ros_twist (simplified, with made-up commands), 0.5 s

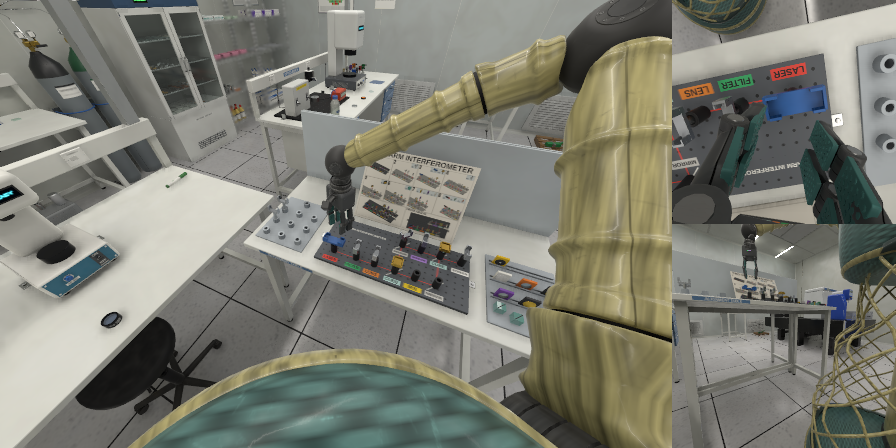R 670 -88 1016, -1 -1 -100, 86 51 -1, 46. Base. Camera 131 -10 1558, 70 -8 -71, -12 -99 0

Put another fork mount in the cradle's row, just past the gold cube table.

twist: {linear: {x: 0.131, y: 0.175, z: 0.004}, angular: {x: 0.00, y: 0.00, z: -0.73}}
gripper: {position: 0.046}
cmd_vel: {linear: {x: 0.000, y: 0.000}, angular: {z: 0.000}}
